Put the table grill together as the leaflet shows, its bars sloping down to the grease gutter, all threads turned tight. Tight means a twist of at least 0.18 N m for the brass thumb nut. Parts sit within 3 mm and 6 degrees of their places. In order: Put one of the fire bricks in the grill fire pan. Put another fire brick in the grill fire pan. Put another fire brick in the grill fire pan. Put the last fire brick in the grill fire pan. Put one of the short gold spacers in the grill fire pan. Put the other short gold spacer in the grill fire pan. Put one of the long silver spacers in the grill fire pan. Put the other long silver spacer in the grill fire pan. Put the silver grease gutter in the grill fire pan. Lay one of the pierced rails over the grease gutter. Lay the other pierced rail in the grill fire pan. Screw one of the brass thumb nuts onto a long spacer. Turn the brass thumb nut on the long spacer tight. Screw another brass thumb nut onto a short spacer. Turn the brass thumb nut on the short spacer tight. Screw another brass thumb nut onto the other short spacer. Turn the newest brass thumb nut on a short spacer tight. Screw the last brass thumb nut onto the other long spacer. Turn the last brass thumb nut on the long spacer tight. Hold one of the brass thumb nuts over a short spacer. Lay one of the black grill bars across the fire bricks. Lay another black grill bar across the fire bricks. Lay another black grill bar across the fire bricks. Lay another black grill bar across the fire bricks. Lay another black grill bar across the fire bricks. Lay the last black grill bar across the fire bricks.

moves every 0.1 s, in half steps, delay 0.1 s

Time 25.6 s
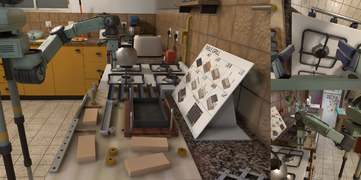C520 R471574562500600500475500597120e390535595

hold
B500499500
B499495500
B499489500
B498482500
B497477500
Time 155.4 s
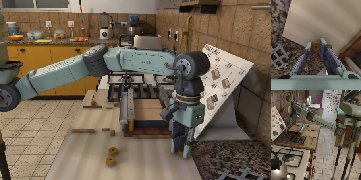C520 R536591388500600500448500585023e469541447

R498446508500486500500e489472494
R498436517500474500500e486464497
R496432529500458500500
R495434540500444500500
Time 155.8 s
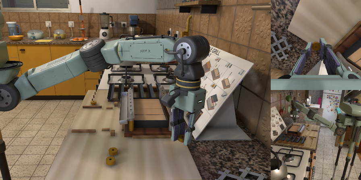C520 R535579391500600500434500575023e467535447

R494440546500434500500
R493446548500430500500
R493456548501432503500
R494458551502428501500
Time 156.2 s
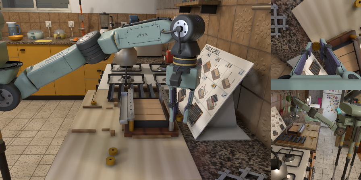C520 R534568401500600500407500536023e463529453

R491464552500428500500
R491468552500428500500e489494537
R493482548500432500500e495502536
R496498541501438503500e492502532
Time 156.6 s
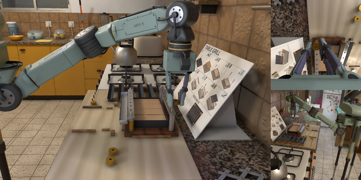C520 R532562411500600500401500487023e461527460

R496514529502456501500
R496524516500476500500
R499522506
hold
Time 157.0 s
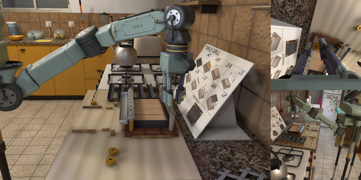C520 R532565415500600500406500466023e460528465

hold
R498498499
hold
R501504498
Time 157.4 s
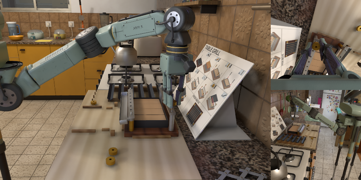C520 R532565415500600500406500466023e460528465

R501508498
R501512498
R500512500
R500512500
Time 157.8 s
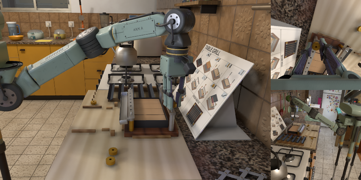C520 R532567415500600500406500466023e461528466

R500512500
R501512498
R501514498
R500510500
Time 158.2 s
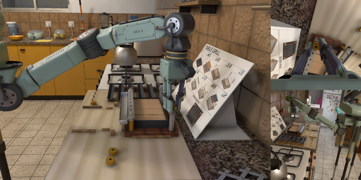C520 R532570415500600500406500466023e461529466

R500500500
hold
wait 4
R501500498500548500500
R499500497500598500500e506514501
